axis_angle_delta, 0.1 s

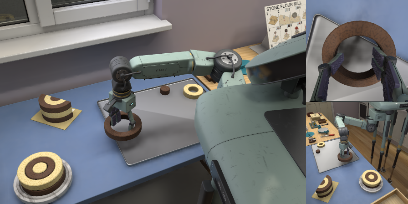R 574 319 83, 0 0 -100, 73 68 0, 66. Base. Camera -283 361 872, 77 -14 -62, -16 -99 2

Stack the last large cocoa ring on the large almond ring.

position: -2.6 4.4 0.8; rotation: 0.79 -0.58 0.19 0.2; gripper: 6.7
base: 0.0 0.0 0.0
